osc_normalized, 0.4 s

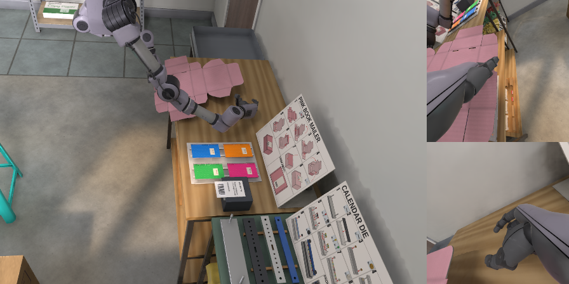R 642 -175 867, 8 93 -35, 99 -13 -11, 32, tips 16 13 124, 23 76 126, 5 44 74, -11 40 66, -27 38 60. L 166 87 788, -6 13 -99, -45 88 14, 28, tips 56 -104 74, 30 -140 101, 5 -154 100, -20 -145 97, -44 -122 85. Base. Camera 123 -1489 2039, 19 65 -73, 98 -13 14

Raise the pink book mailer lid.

[0.010, 0.152, -0.008, 0.003, -0.001, -0.023, 0.53, 0.001, 0.039, 0.000, -0.004, -0.032, 0.000, 0.000, 0.000, 0.000, 0.000, 0.000, 0.000, 0.000, 0.000, 0.000, 0.000, 0.000, 0.000, 0.000, 0.000, 0.000, 0.42, 0.000, 0.000, 0.000, 0.000, 0.000, 0.000, 0.000, 0.000, 0.000, 0.000, 0.000, 0.000, 0.000, 0.000, 0.000, 0.000, 0.000, 0.000]
